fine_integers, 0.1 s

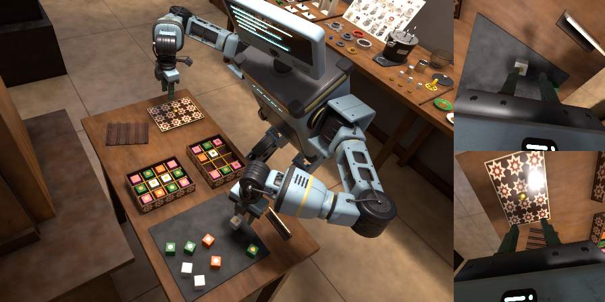R 413 -308 148, 1 0 -100, 3 100 0, 45. L 454 277 80, -1 -1 -100, -31 95 0, 40. Base. Camera 880 624 968, -45 -50 -74, -82 57 11
41286,-30798,14796,472,31361,-3,4530,45423,27692,8014,4984,-30906,70,4037,0,0,0

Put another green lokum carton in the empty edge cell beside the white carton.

41283,-30800,14812,472,31363,-6,4530,46797,32537,7923,5959,-30758,-46,4037,1,-1,0
